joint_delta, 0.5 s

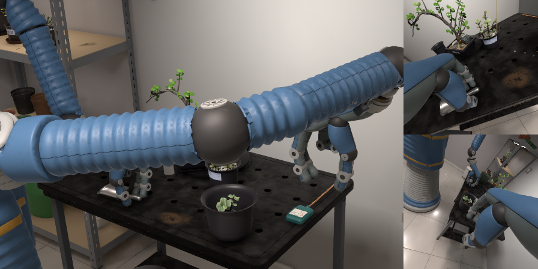R joints 123 72 57 58 -44 -97 -95, 560 -713 272, 0 0 -100, 12 99 0, 58, tips 26 33 198, 42 117 200, 11 117 199, -18 65 106. L joints 123 -11 35 115 51 44 -26, 572 -63 28, 1 -12 -99, -100 -6 0, 33, tips 27 -45 198, 42 -104 199, 11 -104 199, -18 -65 107. Torso joints 271. Camera -596 -1310 949, 71 58 -40, 61 -79 -6

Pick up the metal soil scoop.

R500500500500500500500499t500501500i500499500m500499500r500500500 L500500500501500500501484t500492500i500508500m500509500r500500500
